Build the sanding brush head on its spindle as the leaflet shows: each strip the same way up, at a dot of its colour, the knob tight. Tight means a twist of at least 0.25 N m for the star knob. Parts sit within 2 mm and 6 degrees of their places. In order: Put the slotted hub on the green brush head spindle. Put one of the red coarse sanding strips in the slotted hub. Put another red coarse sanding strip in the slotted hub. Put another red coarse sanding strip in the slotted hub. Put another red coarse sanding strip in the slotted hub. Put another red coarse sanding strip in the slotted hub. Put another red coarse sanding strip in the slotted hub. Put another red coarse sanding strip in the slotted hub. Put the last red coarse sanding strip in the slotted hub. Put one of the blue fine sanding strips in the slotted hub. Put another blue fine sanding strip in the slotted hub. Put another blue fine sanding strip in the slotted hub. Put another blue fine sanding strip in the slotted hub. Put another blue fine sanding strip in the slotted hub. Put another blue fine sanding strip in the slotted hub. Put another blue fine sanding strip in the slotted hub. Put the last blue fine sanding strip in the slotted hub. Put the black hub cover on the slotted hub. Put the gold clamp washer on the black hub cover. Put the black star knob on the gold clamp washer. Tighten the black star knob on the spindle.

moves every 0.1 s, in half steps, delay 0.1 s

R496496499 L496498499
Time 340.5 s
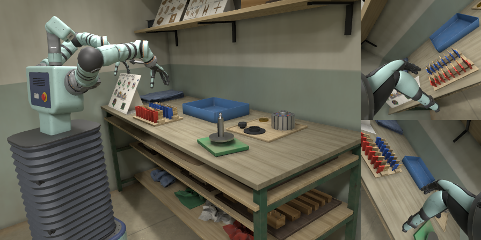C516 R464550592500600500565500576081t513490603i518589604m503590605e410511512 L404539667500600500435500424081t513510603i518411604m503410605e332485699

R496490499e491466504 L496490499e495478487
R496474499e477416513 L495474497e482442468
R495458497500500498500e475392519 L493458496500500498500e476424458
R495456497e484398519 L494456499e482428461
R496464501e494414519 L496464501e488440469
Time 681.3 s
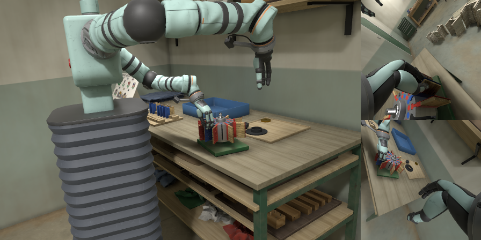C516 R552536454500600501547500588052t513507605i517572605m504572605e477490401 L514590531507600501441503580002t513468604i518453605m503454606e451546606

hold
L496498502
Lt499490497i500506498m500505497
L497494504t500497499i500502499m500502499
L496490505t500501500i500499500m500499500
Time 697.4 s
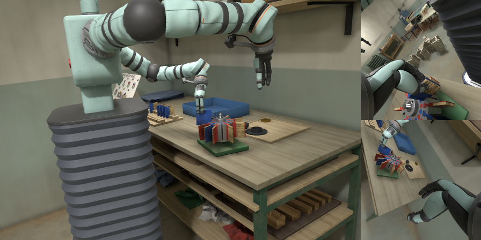C516 R552536454500600501547500588052t513507605i517572605m504572605e477490401 L509577548496600498502502600002t513469604i518454605m503453605e454538614

L498538501
L498544501
L496542502
L498532501
L498520501
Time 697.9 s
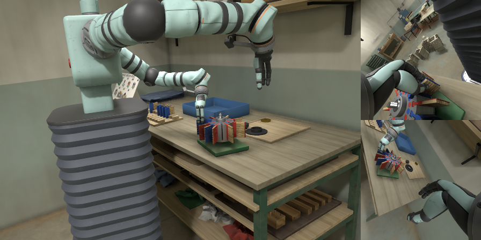C516 R552536454500600501547500588052t513507605i517572605m504572605e477490401 L509588548496600498502502600002t513469604i518454605m503453605e452542611

L498510501
hold
hold
hold
L498494505t500494498i500504498m500502499
L498490505t499500500i500501500m500501500
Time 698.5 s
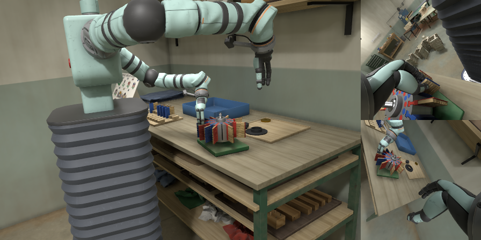C516 R552536454500600501547500588052t513507605i517572605m504572605e477490401 L509590548496600498502502600002t513469604i518454605m503453605e452543610

L499486503t500501500i500499500m500499500
L497478499500498500500t500501500i500498500m500498500
L497458499t500502500i500497500m500498500
L495442507500494500500t500502500i500497500m500497500
L485448535500476500500t500503500i500496500m500496500
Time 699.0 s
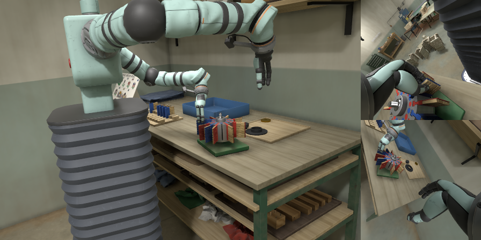C516 R552536454500600501547500588052t513507605i517572605m504572605e477490401 L509583548497600498500502600008t513471604i518451605m503451605e453540614

L477466567500456500500i500496500e443504567
L470484584499444498500t500502500e420512567
L467498592499440498500e409512564
L467504592500438500500m501499500e407508554
L468506589500438500500
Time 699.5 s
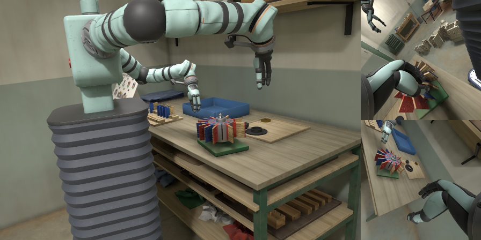C516 R552536454500600501547500588052t513507605i517572605m504572605e477490401 L503578565499600497460502592014t512474604i518447605m503447605e436541628

L470506588500440500500
L471506590500440500500
L471506590500438500500
L468506589503438501500e419502509
L469506591503438501500e424506502
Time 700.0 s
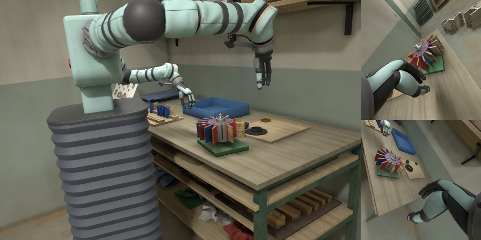C516 R552536454500600501547500588052t513507605i517572605m504572605e477490401 L494580593501600496412502548015t512474604i518447605m504447605e406541639

L469506591500438500500e431504498
L468506589500438500500e437504493
L469506587503440501500
L475504577503446501500
L479504563503454501500
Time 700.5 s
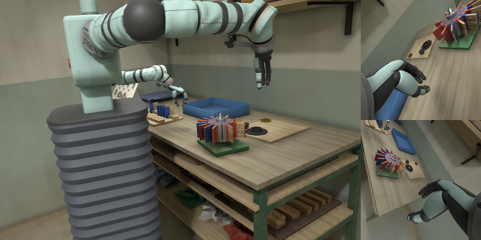C516 R552536454500600501547500588052t513507605i517572605m504572605e477490401 L486581615502600497400502497015t512474604i518447605m504447605e392542637

L483504545503468501500
L489502526501482502500
L495500512500492500500
hold
hold
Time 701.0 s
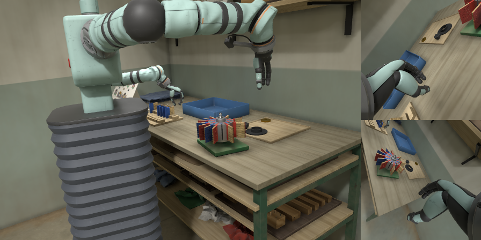C516 R552536454500600501547500588052t513507605i517572605m504572605e477490401 L483582626502600498404502471015t512474604i518447605m504447605e387543635

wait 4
L499498498
hold
hold
hold
R497498499e499508498 L498496501
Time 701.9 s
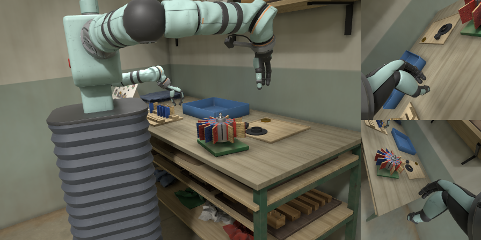C516 R552536454500600501547500588052t513507605i517572605m504572605e477490401 L483583626502600499404502471015t512474604i518447605m504447605e387543635

R498504501e500520500
R498512501e500526500 Le503512505
R498518501e500530500 L498494501e505516509
R498524501e500534500 Le507518512
R498528501e500538500 Le506518515
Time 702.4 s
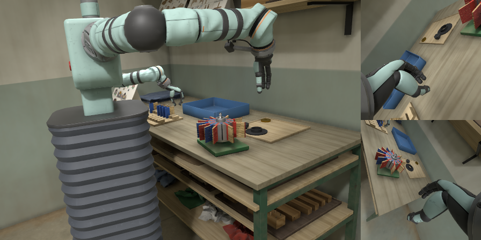C516 R552540454500600501547500588052t513507605i517572605m504572605e478495401 L483583626502600499404502471015t512474604i518447605m504447605e387545636

R497532499e500540500 Le507520517
R497534499e502540499 Le509522518
R496534502e502540499 Le509520518
R498530501e502538499 Le509518518
R497528499e502534499 L497496499e508516516
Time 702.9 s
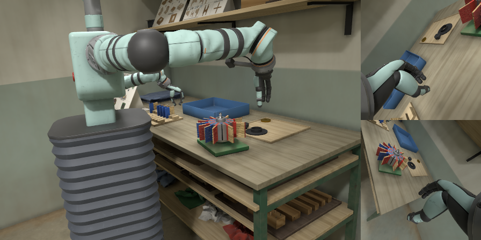C516 R552550454500600501547500588052t513507605i517572605m504572605e478507401 L483582626502600499404502471015t512474604i518447605m504447605e389551641

R497524499e500528500 L497498499e508512514
R497518499e500524500 Le506508511
R496512500e500520500 Le506508506
R496506500e503512501 L498500501
Re500506500
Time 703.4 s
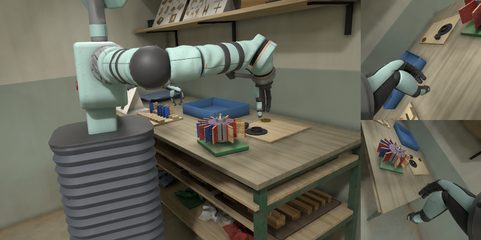C516 R552557454500600500547500588052t513507605i517572605m504572605e478514400 L483582626502600499404502471015t512474604i518447605m504447605e391554644

hold
R498498501 L497498499
R498498501
hold
L497500506500496500500
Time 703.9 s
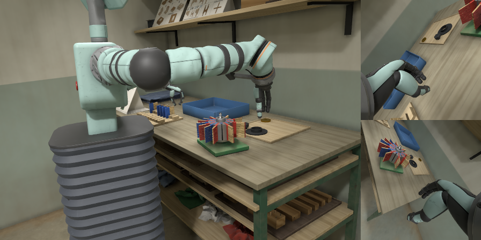C516 R552557454500600501547500588052t513507605i517572605m504572605e478515400 L483582626502600499404502471015t512474604i518447605m504447605e391555644

L492500515500490500500
L489500531499480503500
L483500552497464506500
L476502570495452512500
L473500582492444515500
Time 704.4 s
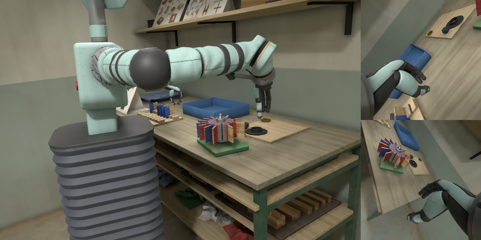C516 R552557454500600501547500588052t513507605i517572605m504572605e478515400 L480583635499600497413498451015t512474604i518447605m504447605e389552645

L474498591487440518500
L471496595484438517500
L469498596486436512500e506472515
L467500595490434507500e503480510
L465502596497434504500e502484508
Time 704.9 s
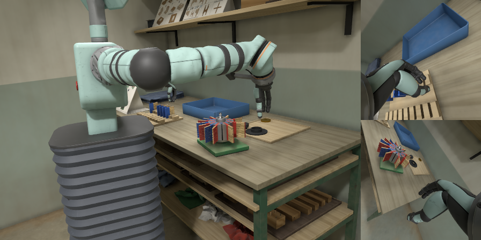C516 R552557454500600501547500588052t513507605i517572605m504572605e478515400 L473583657492598481450480416015t512474604i518447605m504447605e390545649

L467506595507436501500e503488505
L467510592515436499500e506494503
L467512588521436500500e513500502
L469512587524436503500e526506502
L471512586523438506500
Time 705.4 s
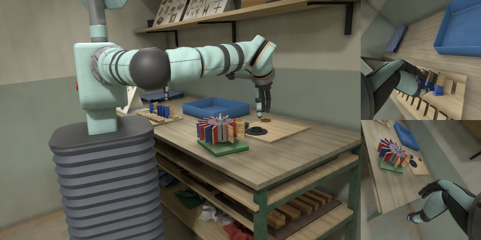C516 R552557454500600501547500588052t513507605i517572605m504572605e478515400 L463586685503599488516488402015t512474604i518447605m504447605e393543650

L473512578517444507500
L477512567512452505500
L484512547506466503500
L492518523504484503500
L495516507503494501500
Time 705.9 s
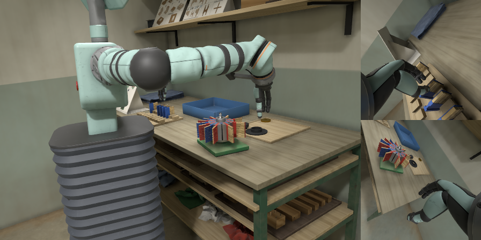C516 R552557454500600500547500588052t513507605i517572605m504572605e478515400 L457590703501600499555499417015t512474604i518447605m504446605e402544651

hold
L499500498
hold
hold
hold
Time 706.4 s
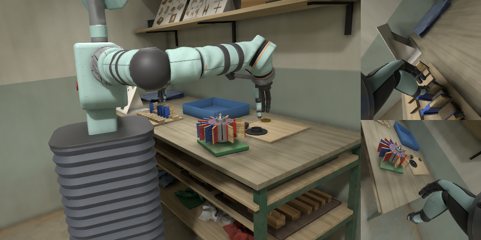C516 R552557454500600500547500588052t513507605i517572605m504572605e478515400 L457592704500600500557500418015t512474604i518447605m504447605e403546650

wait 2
L497504499
L498512501
L500520500
L499526498
L499522498
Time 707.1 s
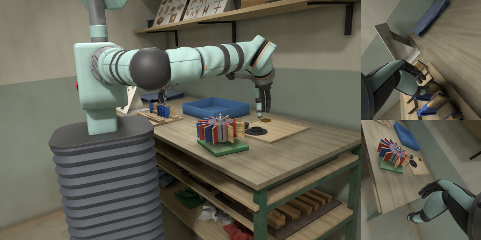C516 R552557454500600500547500588052t513507605i517572605m504572605e478515400 L457595704500600500557500418015t512474604i518447605m504447605e404547650

L499514498500502500500
L497506499
hold
hold
hold
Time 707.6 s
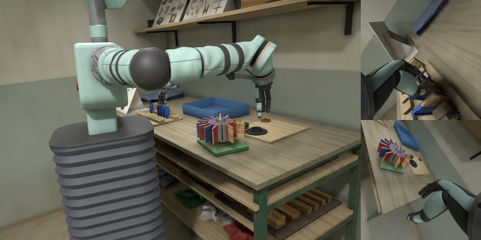C516 R552557454500600500547500588052t513507605i517572605m504572605e478515400 L457599704500600500556500417015t512474604i518447605m504447605e404548649

Lt500495500i500505500m500505500
hold
Lt500495500i500505500
Lt500495500i500505500m500505500
Lt500496500i500505500m500505500
Lt500501500i500501500m500505500
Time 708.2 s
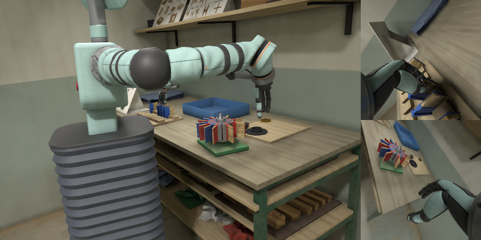C516 R552557454500600500547500588052t513507605i517572605m504572605e478515400 L457599704500600500556500417005t512470605i518452606m504452606e404548649

Lt501495498i499503498m500501499
Lt501488496i499506497m500501498
Lt502483494i499508497m500502498
Lt501485495m500503498
L499490498i500509497m500505498
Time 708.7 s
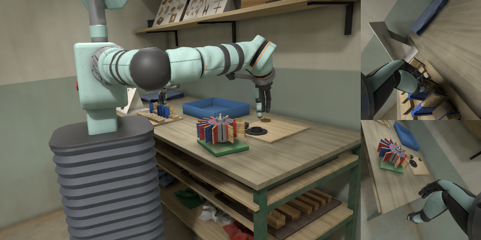C516 R552557454500600500547500588052t513507605i517572605m504572605e478515400 L457600704500600500556500417002t513468604i517453605m504453605e404548649

L499480498t501487495
L497462499
L497440499
L502424490500502500500
L510414476500504500500
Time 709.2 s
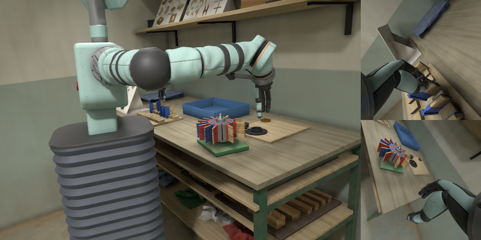C516 R552557454500600500547500588052t513507605i517572605m504572605e478515400 L457589704500600500556500417002t512468604i519454605m504452605e403545650

L519420458500508500500
L529436439500514500500
L536452427496520497500e499466512
L542468417488526495500e498446517
L542478412481528494500e503450514
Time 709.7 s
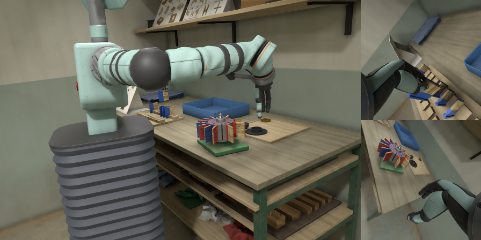C516 R552557454500600500547500588052t513507605i517572605m504572605e478515400 L465572689502600499545498410002t512468604i519454605m504453605e402538653

L542482409481530494500e509462509
L544480409478530493500e519472506
L545478410477530494500
L545480410475532495500
L545480410476532497500e537490501
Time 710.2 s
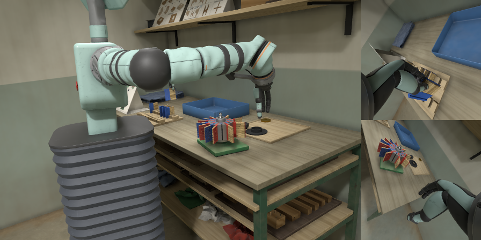C516 R552557454500600500547500588052t513507605i517572605m504572605e478515400 L479567661503597478514477404002t512468604i519454605m504452605e407528656

L545480410477532499500
L546478412477532499500
L547480409478530501500
L548480407480530501500e563496491
L548482407485528501500
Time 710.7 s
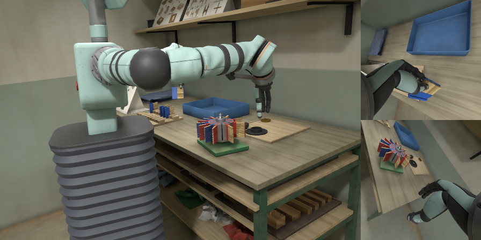C516 R552557454500600500547500588052t513507605i517572605m504572605e478515400 L492562636494591460486459410002t512468604i519454605m504452605e422526655

L548482407488526502500
L548482407491526500500e576488477
L546484408496524500500
L546486408499520498500e578482468
L546488408504518495500
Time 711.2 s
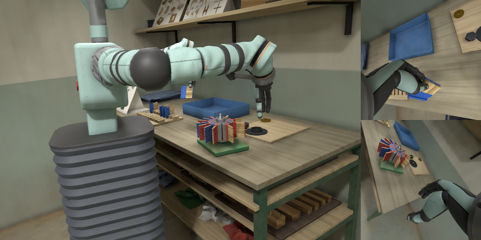C516 R552557454500600500547500588052t513507605i517572605m504572605e478515400 L504558613483589457468454417002t512468604i519454605m504452605e438524650

L545490406509518495500
L543490407511516494500e577474448
L543490407513514491500
L542492405516512487500e573472432
L542494405516512487500
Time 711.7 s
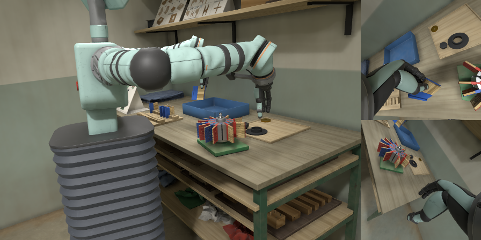C516 R552557454500600500547500588052t513507605i517572605m504572605e478515400 L518557587482594470453465419002t512468604i519454605m504452605e461517636

L541492408518512486500
L541492408518512486500
L541494408518512486500e551498405
L541494408517512484500e544506400
L541492408515514485500e536508397
